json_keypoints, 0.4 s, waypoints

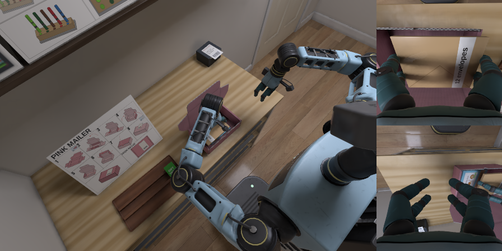R 390 -265 1001, 8 17 -98, -1 99 17, 34, tips 19 -25 130, 19 25 131, -19 26 131, -19 -25 131. L 462 -7 902, -1 1 -100, 1 100 1, 112, tips 18 78 123, 19 -77 124, -19 -77 124, -19 79 123. Base. Camera 177 306 1774, 38 -25 -89, -67 -74 -8
{"right": {"points": [380.7, -285.3, 1118.7, 390.6, -292.0, 996.2, 390.1, -238.5, 1005.3], "thumb": [18.9, -25.0, 130.5], "index": [18.6, 25.5, 131.1], "middle": [-18.6, 25.6, 131.0], "ring": [-18.6, -25.4, 130.9]}, "left": {"points": [463.1, -7.6, 1021.6, 463.3, 59.0, 902.0, 461.7, -72.7, 901.1], "thumb": [18.3, 78.5, 123.4], "index": [18.6, -76.9, 124.1], "middle": [-18.6, -76.7, 124.1], "ring": [-18.6, 78.5, 123.4]}, "base": [0.0, 0.0, 0.000]}

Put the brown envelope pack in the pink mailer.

{"right": {"points": [380.7, -285.2, 1118.7, 390.6, -292.0, 996.2, 390.1, -237.9, 1005.5], "thumb": [19.0, -25.1, 130.5], "index": [18.6, 26.0, 130.6], "middle": [-18.6, 25.7, 130.6], "ring": [-18.6, -24.7, 131.2]}, "left": {"points": [474.4, -47.0, 1008.8, 475.5, 18.8, 888.7, 473.9, -112.9, 888.8], "thumb": [18.3, 57.6, 132.0], "index": [18.6, -44.9, 134.1], "middle": [-18.6, -40.7, 134.1], "ring": [-18.6, 45.3, 134.0]}, "base": [0.0, -0.1, 0.000]}
